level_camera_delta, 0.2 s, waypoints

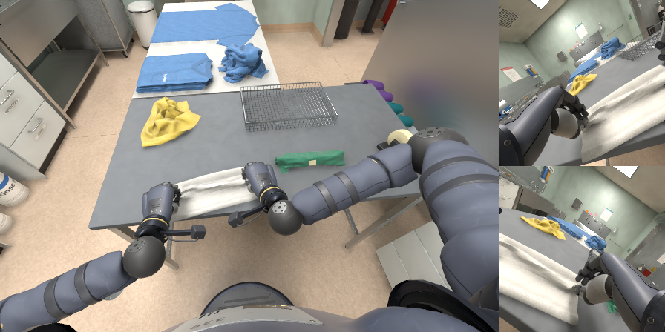R -6 545 338, -22 88 42, -22 -47 85, 4, tips 15 38 124, 21 57 125, 4 58 125, -13 58 121, -28 60 109. L -209 545 279, -1 88 48, 22 47 -85, 0, tips 16 -43 121, 21 -54 123, 4 -56 124, -12 -58 122, -28 -60 109. Base. Head -6 54. Camera 1441, 0 81 58, 100 0 0

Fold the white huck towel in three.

R494500520483500496502t500498501i500501500m500500501r500500500l500500500 L503500522483500495500t500503501i500500501m500499501r500500500l500500500 B500500500 E499500
